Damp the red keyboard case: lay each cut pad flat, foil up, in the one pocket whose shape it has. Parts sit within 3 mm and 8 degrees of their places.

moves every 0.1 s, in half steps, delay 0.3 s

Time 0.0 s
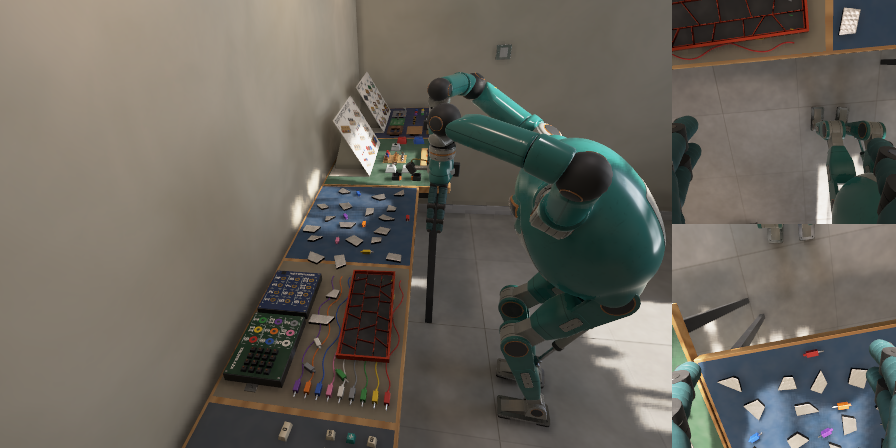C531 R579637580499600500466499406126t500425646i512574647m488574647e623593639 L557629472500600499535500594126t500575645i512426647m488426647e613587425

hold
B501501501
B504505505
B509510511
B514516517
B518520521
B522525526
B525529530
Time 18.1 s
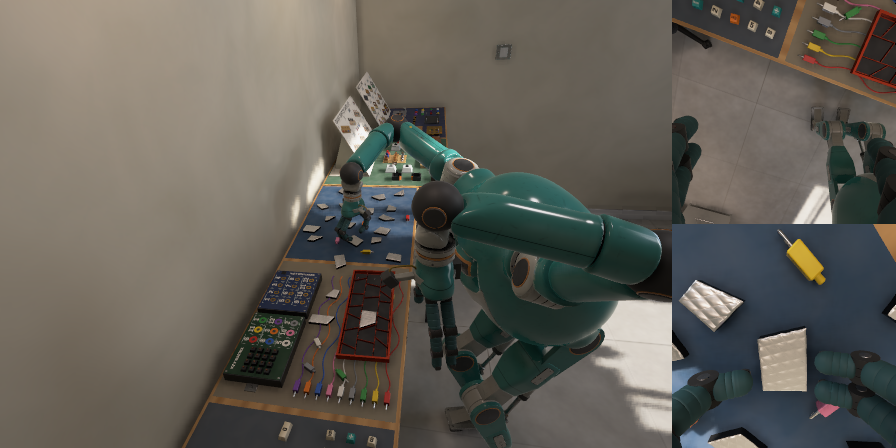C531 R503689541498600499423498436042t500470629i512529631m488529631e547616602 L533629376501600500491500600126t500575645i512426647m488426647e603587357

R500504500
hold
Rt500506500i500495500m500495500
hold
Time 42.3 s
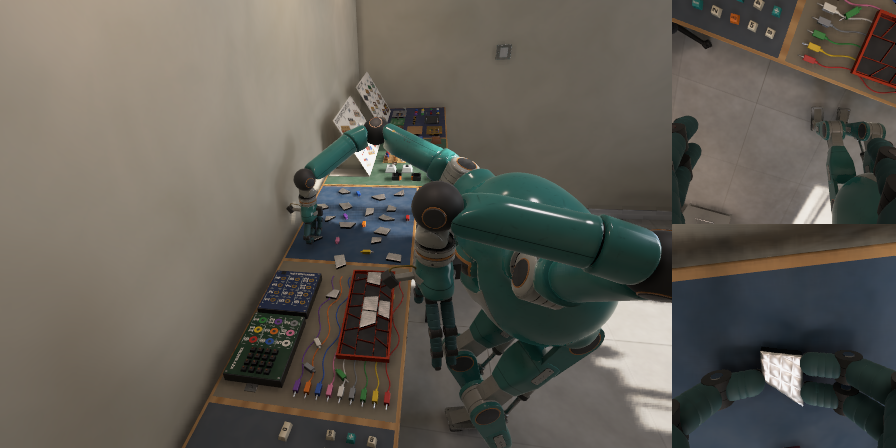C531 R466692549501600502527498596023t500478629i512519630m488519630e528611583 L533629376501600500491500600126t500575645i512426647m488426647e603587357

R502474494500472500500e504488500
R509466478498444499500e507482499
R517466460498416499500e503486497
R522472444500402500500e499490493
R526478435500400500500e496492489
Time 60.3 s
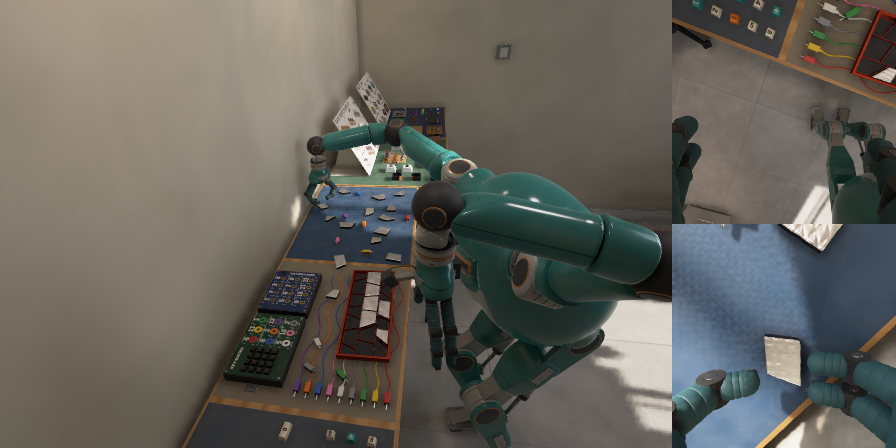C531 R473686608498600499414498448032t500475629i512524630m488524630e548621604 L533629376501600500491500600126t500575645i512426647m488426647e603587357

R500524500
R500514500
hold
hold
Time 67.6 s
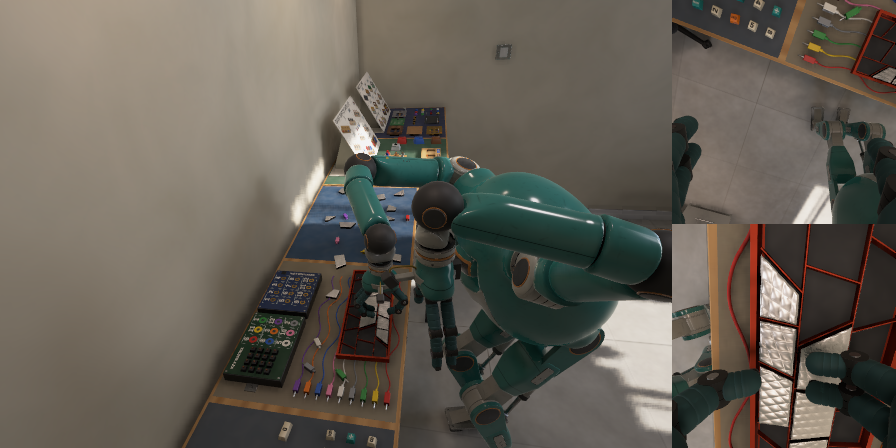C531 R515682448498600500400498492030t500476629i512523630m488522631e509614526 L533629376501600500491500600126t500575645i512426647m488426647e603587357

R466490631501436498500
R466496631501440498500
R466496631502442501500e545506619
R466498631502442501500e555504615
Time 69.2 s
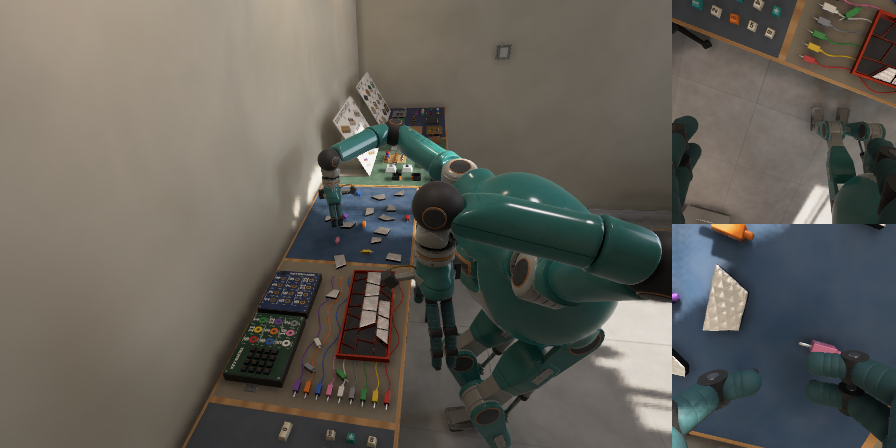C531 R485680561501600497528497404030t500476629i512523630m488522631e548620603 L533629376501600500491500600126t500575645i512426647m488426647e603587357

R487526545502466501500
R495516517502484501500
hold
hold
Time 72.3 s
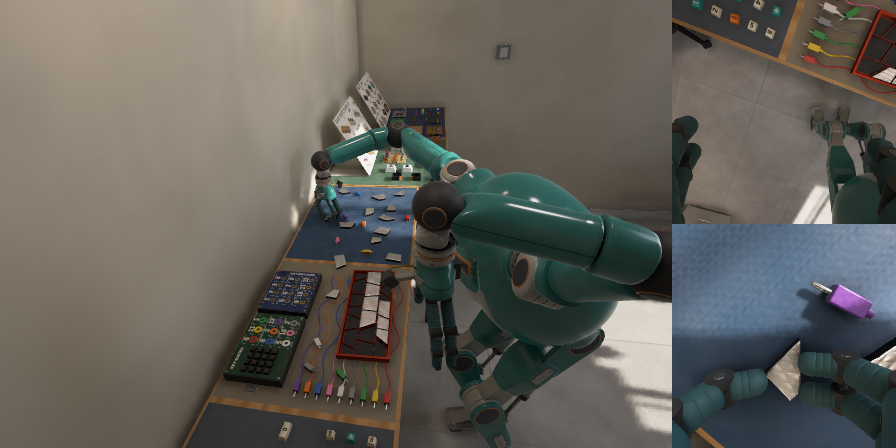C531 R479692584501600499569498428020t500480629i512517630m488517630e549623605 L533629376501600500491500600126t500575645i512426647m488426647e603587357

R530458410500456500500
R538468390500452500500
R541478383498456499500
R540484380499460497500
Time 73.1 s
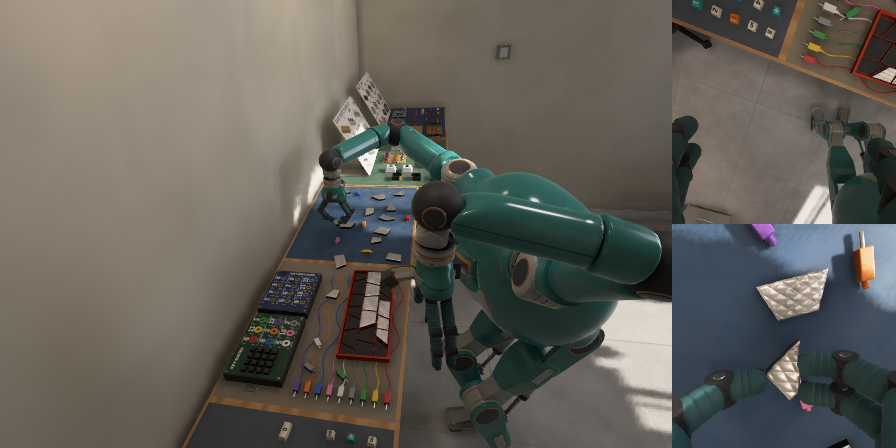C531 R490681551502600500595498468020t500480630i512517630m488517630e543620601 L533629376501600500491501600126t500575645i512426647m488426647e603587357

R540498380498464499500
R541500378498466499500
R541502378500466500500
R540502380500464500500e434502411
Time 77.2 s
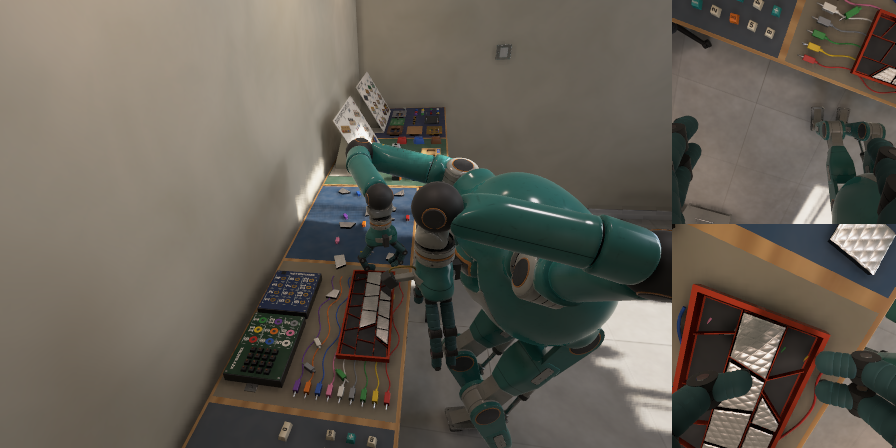C531 R523680493502600499599498516043t500469629i512529631m488529631e517619571 L533629376501600500491500600126t500575645i512426647m488426647e603587357

R510496628503540499500
R510498628502540501500
R510500628502538501500
R511500627501538498500
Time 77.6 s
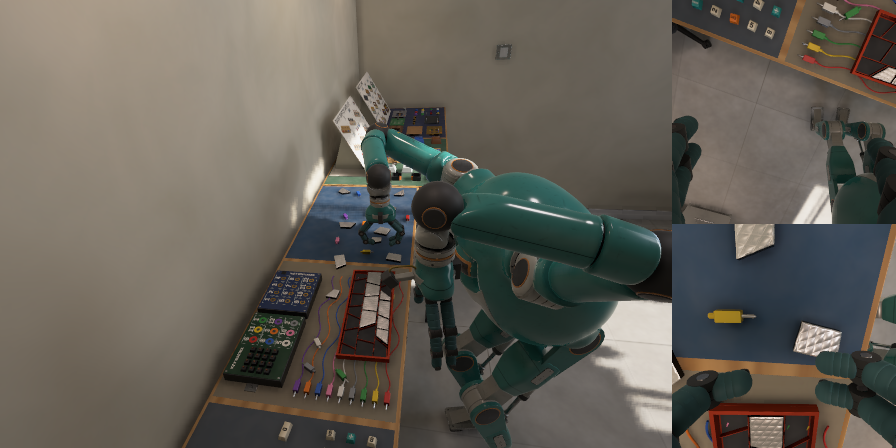C531 R525678520502600499599498485043t500469629i512529631m488529631e540616597 L533629376500600500491500600126t500575645i512426647m488426647e603587357

R511500627501538498500
R510502628502538501500
R510504628502538501500e621492506
R508504628503538499500e602498500
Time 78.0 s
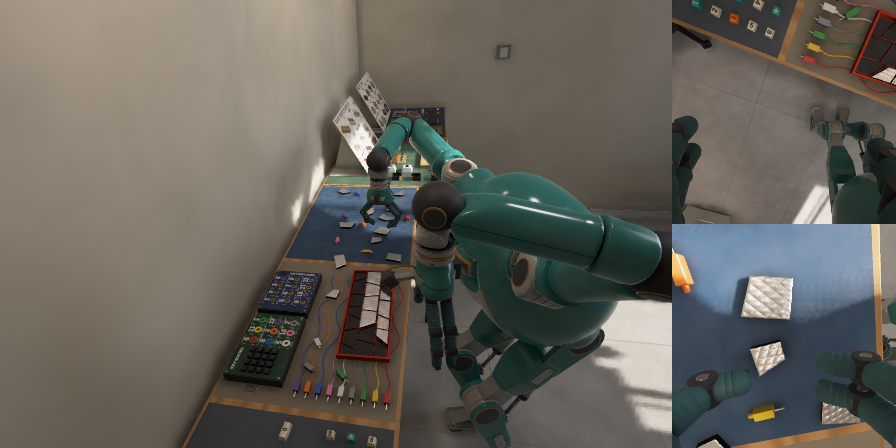C531 R527678548502600498590497457043t500469629i512529631m488529631e573614611 L533629376501600500491500600126t500575645i512426647m488426647e603587357

R508504628503540499500e583498494
R510506628502540501500e570494489
R511510627502540501500e555492489
R512512625503542499500e536496492
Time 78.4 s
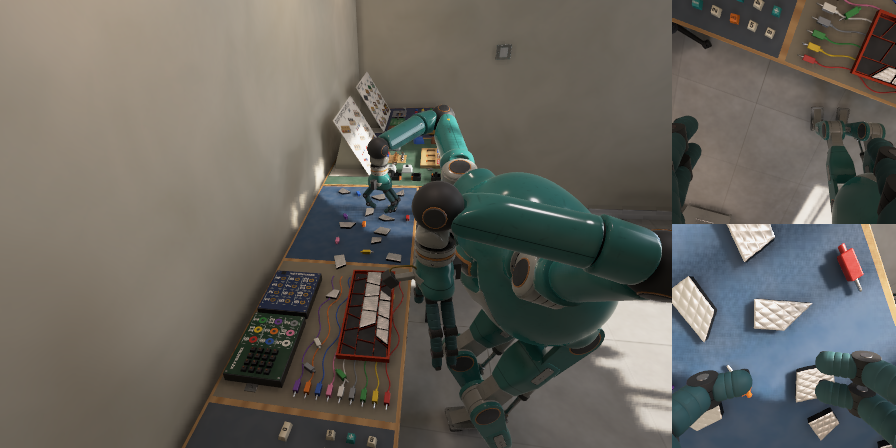C531 R529679576502600498574497433043t500469629i512529631m488529631e596613611 L533629376501600500491500600126t500575645i512426647m488426647e603587357

R508516623503546499500e519498495
R509522617502546501500e510498498
R508524584502536501500
R504524547502522501500
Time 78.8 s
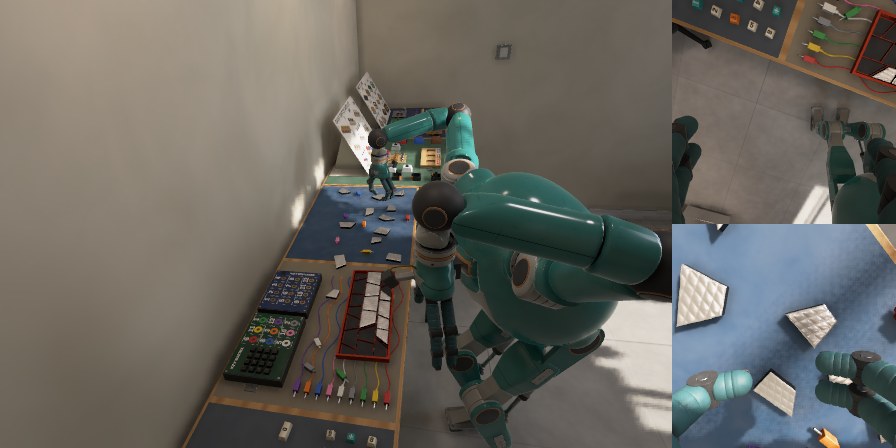C531 R531681603501600497550497413043t500469629i512529631m488529631e604612609 L533629376501600500491500600126t500575645i512426647m488426647e603587357

R499516517502510501500
hold
hold
hold
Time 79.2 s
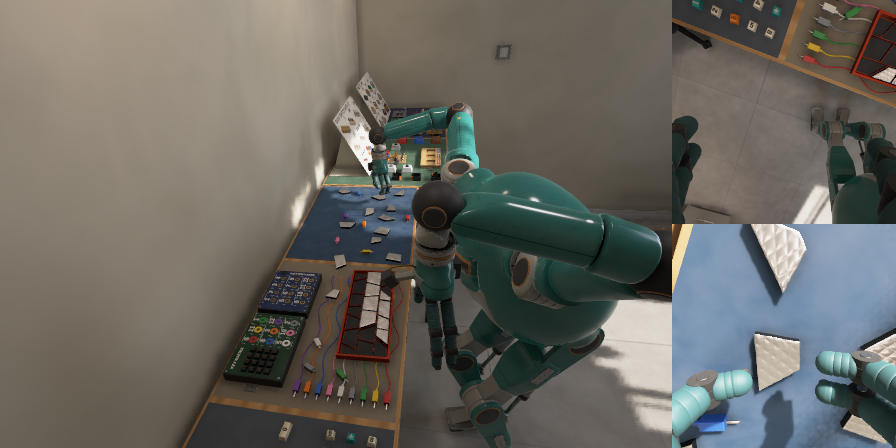C531 R532687619501600497529497404043t500469630i512529631m488529631e604612609 L533629376501600500491500600126t500575645i512426647m488426647e603587357

R500500500
hold
R500506500
R500518500
R500526500
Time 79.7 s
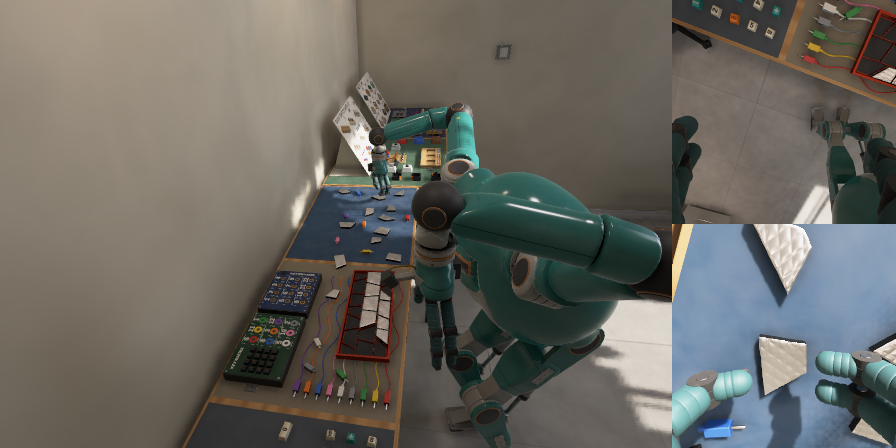C531 R532687619500600498528498404043t500469630i512529631m488529631e604612609 L533629376501600500491500600126t500575645i512426647m488426647e603587357

R500526500
R500520500
hold
hold
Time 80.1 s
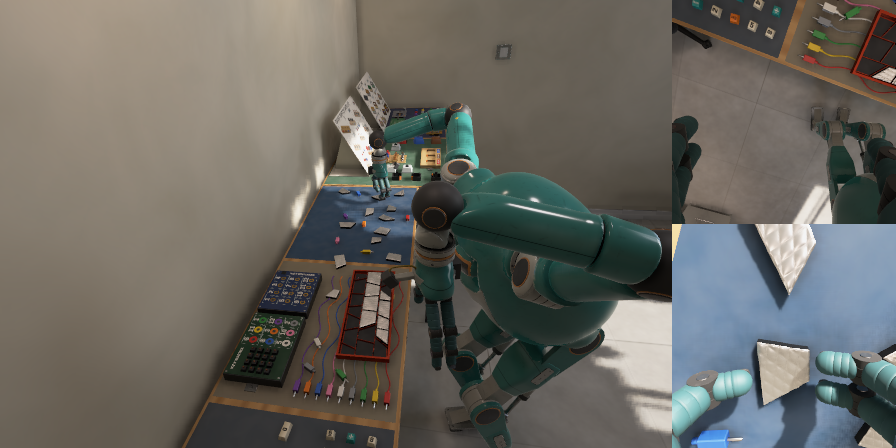C531 R532691619500600498528498404043t500469630i512529631m488529631e603612610 L533629376501600500491500600126t500575645i512426647m488426647e603587357

hold
Rt500507500i500492500m500491500
Ri500490500m500490500
Rt500506500i500495500m500495500
Rt500499500i500500499
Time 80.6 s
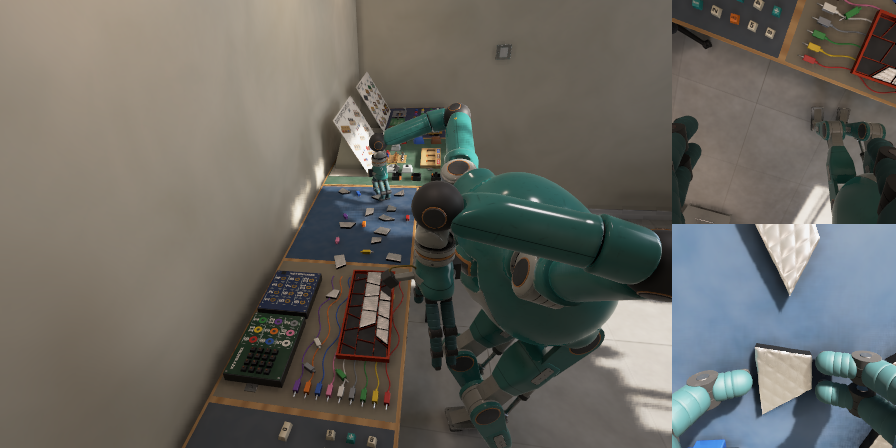C531 R532693619500600498528498404040t500470630i512528631m488528631e603612610 L533629376501600500491500600126t500575645i512426647m488426647e603587357

Rt500501498i500499499m500498498
Rt500502498i500498499m500497498
hold
Rt500503499i500497499m500497499
hold
Rt500504499
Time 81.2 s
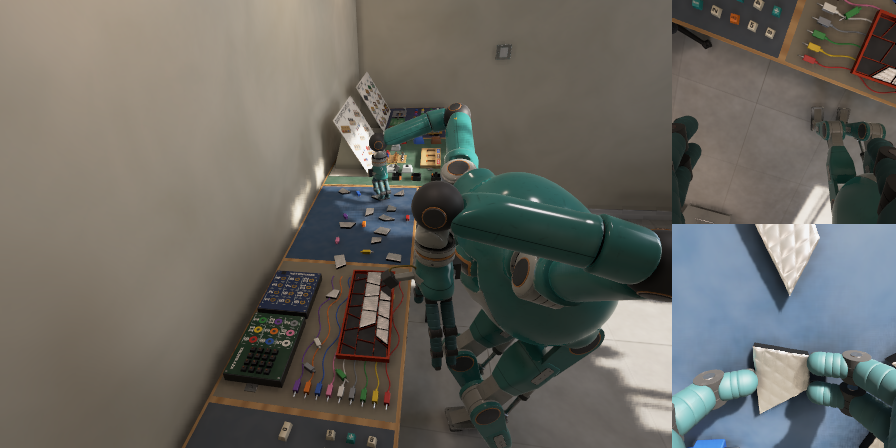C531 R532693619500600498528498404033t500473629i512523630m488523630e603612610 L533629376501600500491500600126t500575645i512426647m488426647e603587357

hold
R500492496500504500500
R499476491500510500500
R494466463500524500500
R489462419500542500500e503496497
R483466388500550500500e491498501
R479474376500550500500e474500504
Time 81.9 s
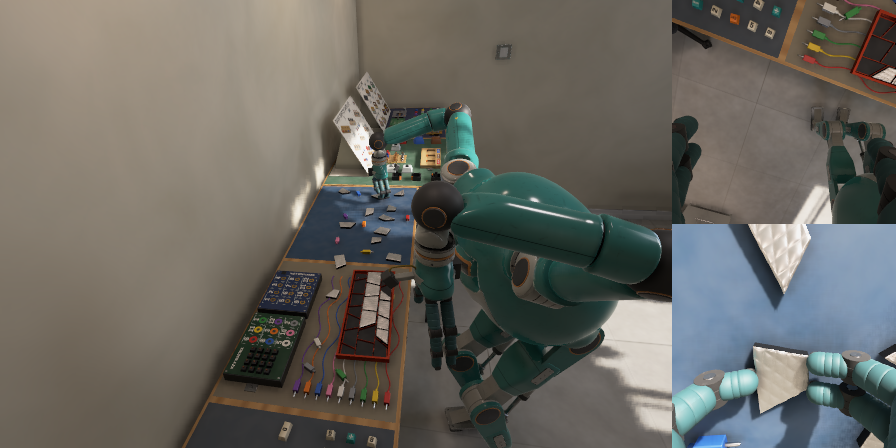C531 R532689617500600498523498403032t500473630i512523630m488523630e604611609 L533629376501600500491500600126t500575645i512426647m488426647e603587357

R481484372500546500500e460500507
R482490370500544500500e444502509
R482492370500542500500e426506510
R480494369498540499500
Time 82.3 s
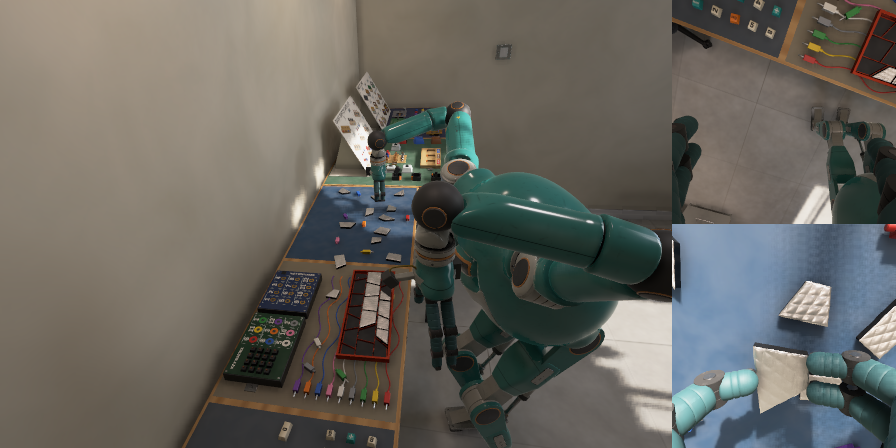C531 R528683593500600498488498401032t500473630i512523630m488523630e599611610 L533629376501600500491501600126t500575645i512426647m488426647e603587357

R480494369497538501500
R480496369497536501500
R482496370500536500500
R480498369500536500500
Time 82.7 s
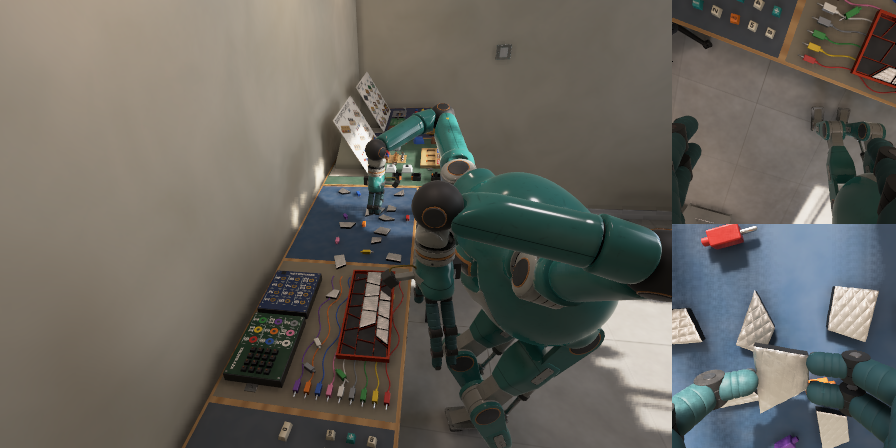C531 R524681565499600499460499408032t500474630i512523630m488523630e580613611 L533629376501600499491501600126t500575645i512426647m488426647e603587357

R480498369497536501500e354526444
R480498369497536501500e358522424
R480498369499536502500e366518408
R481500368500534500500e378510393
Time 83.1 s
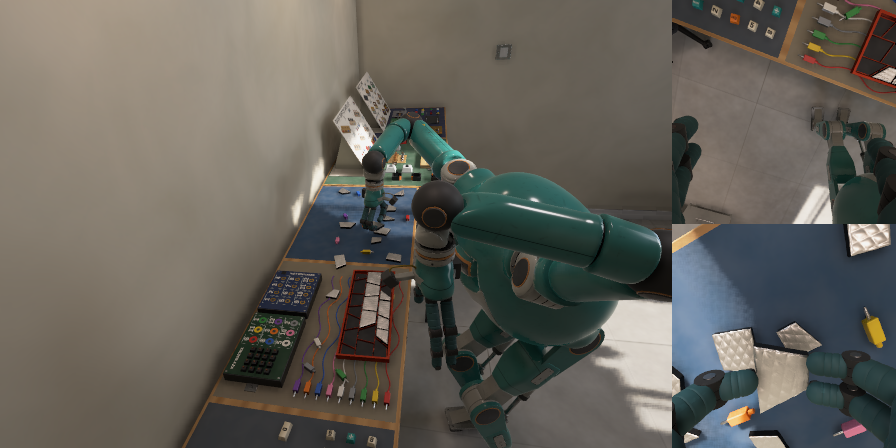C531 R521680537499600499438499422032t500474630i512523630m488523630e549619603 L533629376501600499491501600126t500575645i512426647m488426647e603587357

R481500368498534499500
R482502368497534501500
R482502370499536502500
R482504370500536500500
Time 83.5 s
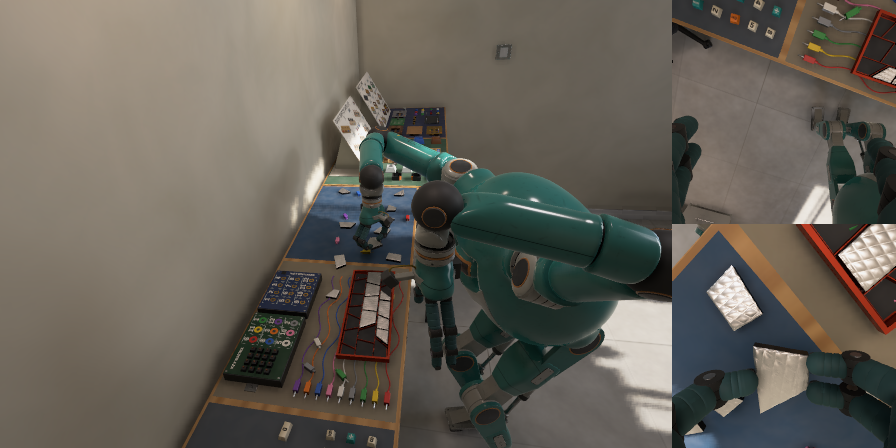C531 R516680509499600500420499440032t500474630i512523630m488523630e522621580 L533629376501600499491501600126t500575645i512426647m488426647e603587357

R481504368498534499500
R482504368497534501500e472500373
R482506370499536502500e485492372
R482508370499538502500
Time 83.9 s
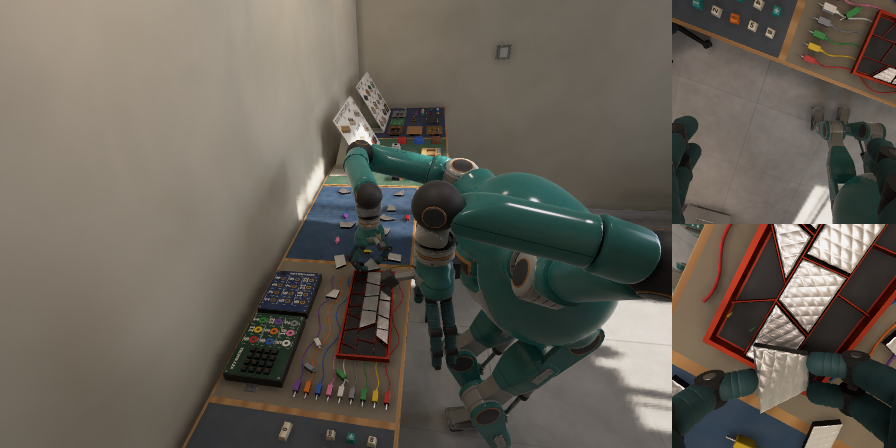C531 R512680481499600500407499463032t500474630i512523630m488523630e509623552 L533629376501600499491501600126t500575645i512426647m488426647e603587357

R482512370499540502500
R482514370499544502500
R483518393497540501500
R489522430497528501500
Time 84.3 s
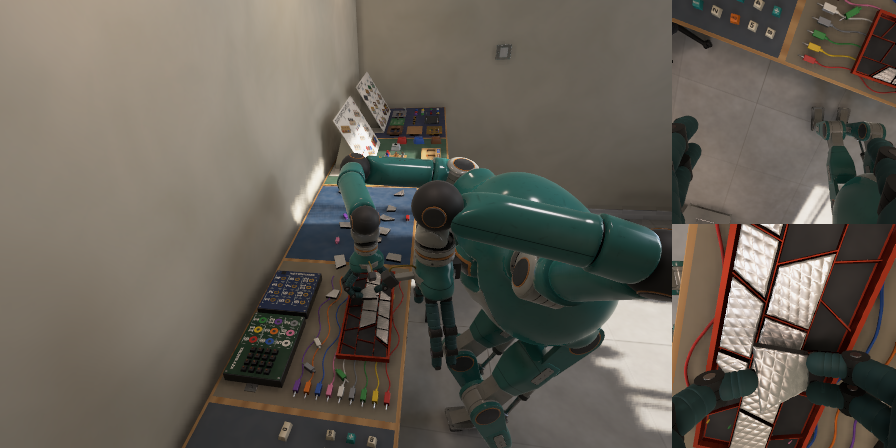C531 R509681452498600501401499489032t500474630i512523630m488523630e508623523 L533629376501600499491501600126t500575645i512426647m488426647e603587357

R493518466497516501500
hold
hold
hold
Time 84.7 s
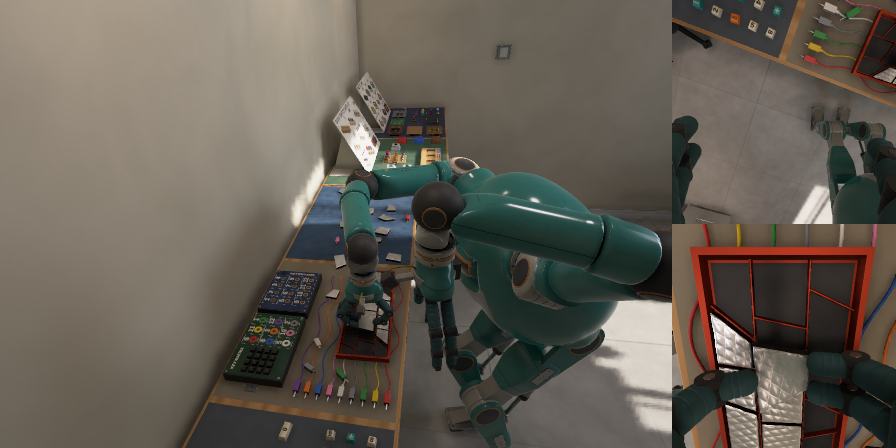C531 R506685433498600501401498515032t500474630i512523630m488523630e511626507 L533629376501600499491501600126t500575645i512426647m488426647e603587357

R502506501
R502512501500498500500
R502516501
R502514501t500503499m500498500
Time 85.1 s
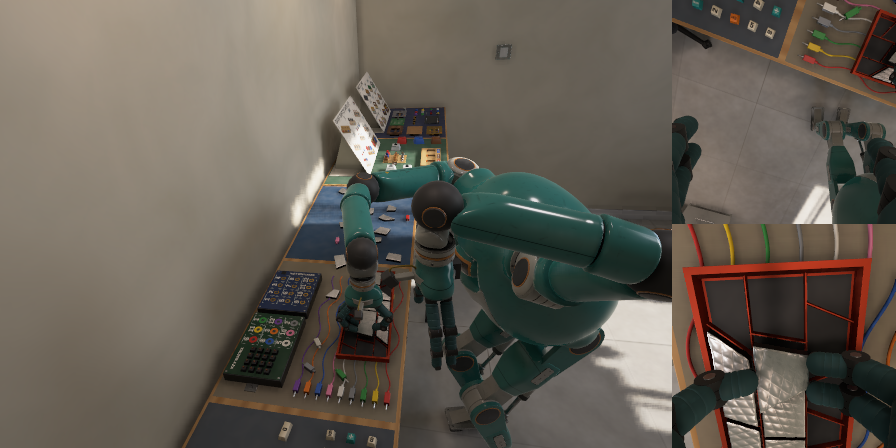C531 R506686432498600500401498516032t500474630i512523630m488523630e511627507 L533629376501600500491500600126t500575645i512426647m488426647e603587357

R500508500t500501500i500499500m500499500
Rt500499500i500501500m500501500
Rt500497500i500502500m500502500
Rt500497500i500503500m500503500
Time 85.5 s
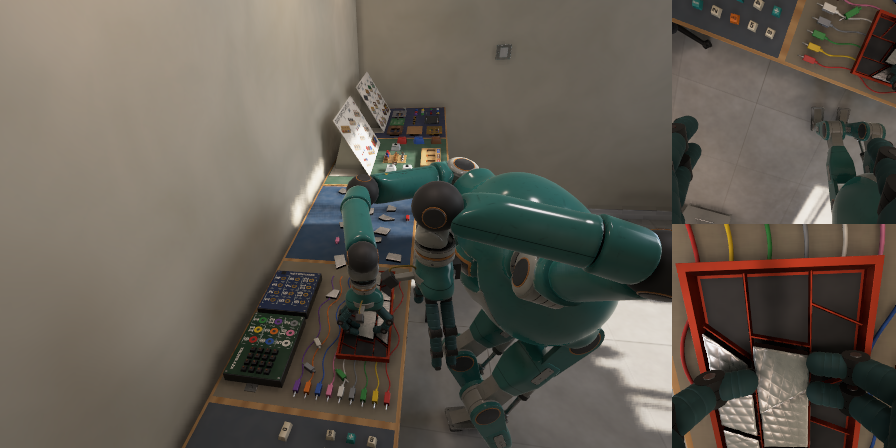C531 R506689432498600500401498515032t500474630i512523630m488523631e511628507 L533629376501600500491500600126t500575645i512426647m488426647e603587357

Rt500498500i500503500m500503500
hold
Rt500501500m500502500
Ri500501500
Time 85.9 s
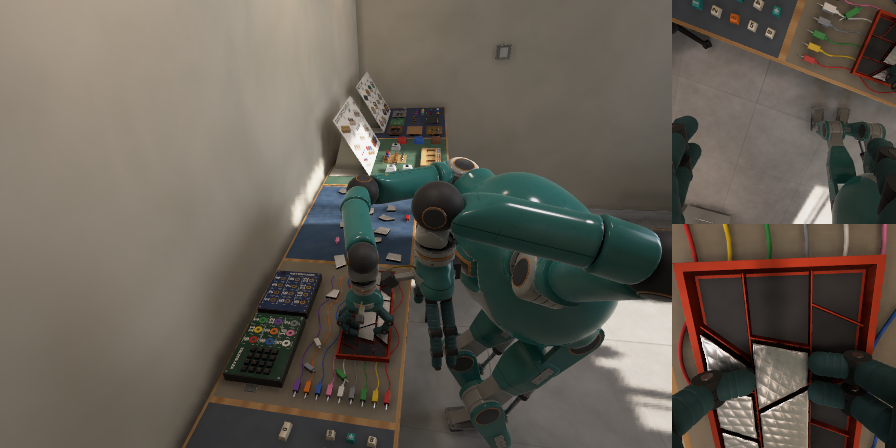C531 R506689432498600500401498515037t500471630i512525630m488525631e511628507 L533629376501600500491500600126t500575645i512426647m488426647e603587357

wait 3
R499486506500508500500
R500470520500520500500e497474518
R496462559500538500500e487466555
R493464602500552500500e480466598
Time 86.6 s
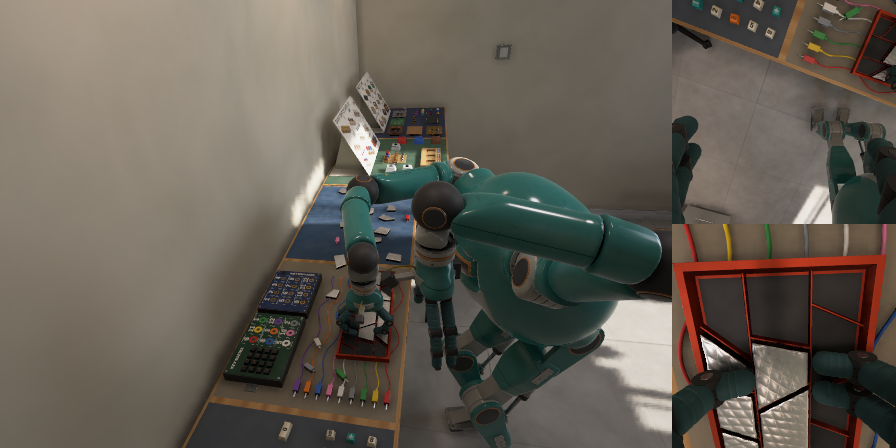C531 R506688433498600500402498517038t500472630i512527630m488527631e511628507 L533629376501600500491500600126t500575645i512426647m488426647e603587357

R491472627501556498500
R493482632501552498500
R493486632503548499500
R493492634503544499500e515486628
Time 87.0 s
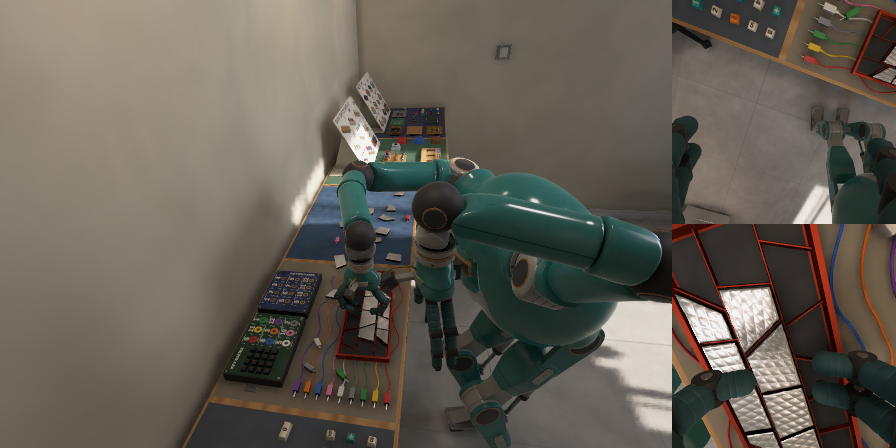C531 R505681451498600500413498549038t500472630i512527630m488527631e508621526 L533629376501600500491500600126t500575645i512426647m488426647e603587357

R493494634503542499500e525486624
R493494634502542501500e536492624
R493496634500540500500e548492621
R493498634501538498500
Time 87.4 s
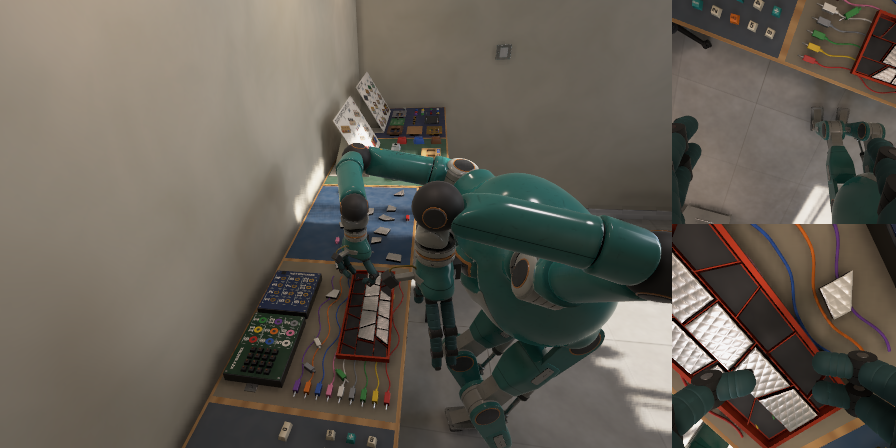C531 R503679480499600501434498575038t500472630i512527630m488527631e511618554 L533629376500600500491500600126t500575645i512426647m488426647e603587357

R493498634503538499500
R493498634503538499500
R493498634503536499500
R493500632502536501500
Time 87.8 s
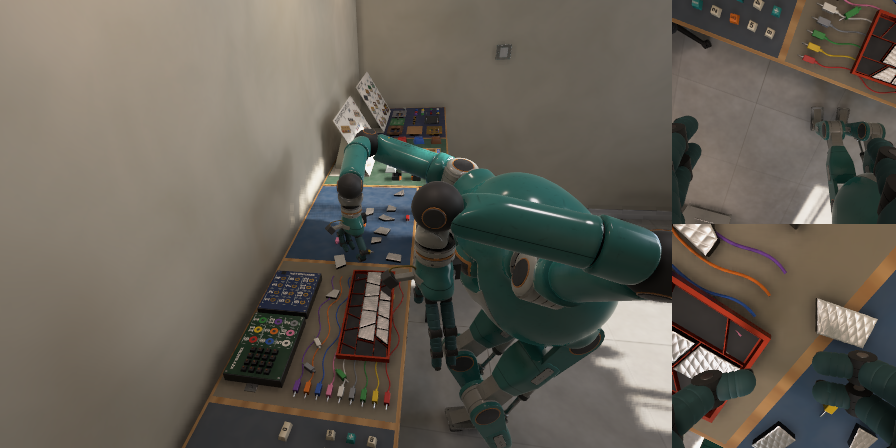C531 R501678509499600501459498591038t500472630i512527630m488527631e523617580 L533629376501600500491500600126t500575645i512426647m488426647e603587357

R493500632502536501500
R493500634500536500500
R493502634501536498500
R493502634503536499500
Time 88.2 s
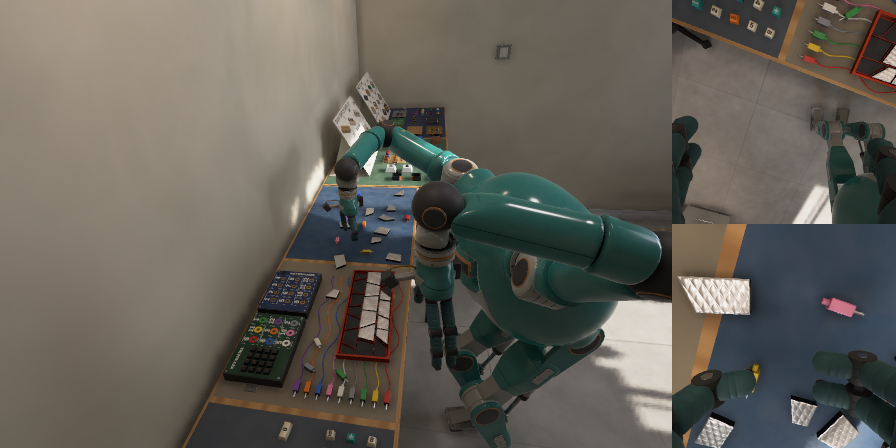C531 R500678538499600502485498599038t500472630i512527630m488527631e542618599 L533629376501600500491500600126t500575645i512426647m488426647e603587357

R492502631502536501500
R492504631502536501500
R493504634502538501500
R493506634502538501500
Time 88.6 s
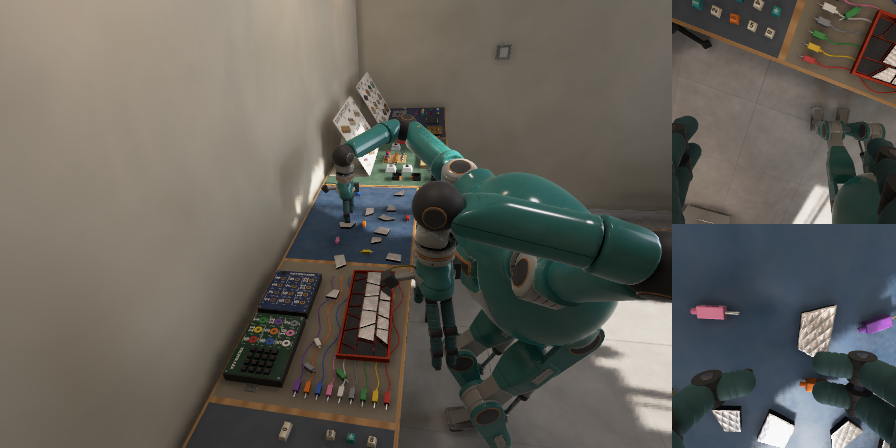C531 R498678567500600501513499599038t500472630i512527630m488527631e560617608 L533629376501600500491500600126t500575645i512426647m488426647e603587357

R493506632502538501500
R493508632503538499500
R492510631502540501500
R492512631502542501500
